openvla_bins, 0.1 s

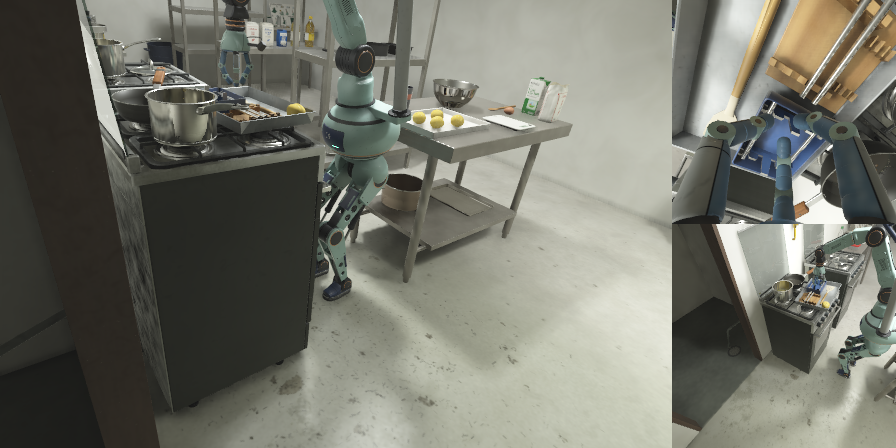R -323 -464 1334, -10 87 49, -72 28 -64, 26, tips 0 -21 146, 18 11 147, -18 10 147. Base. Camera 1314, 10 -87 -49

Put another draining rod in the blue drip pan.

140 138 119 118 122 136 46 128 128 128 128 128 128 128 128 128 128 128 128
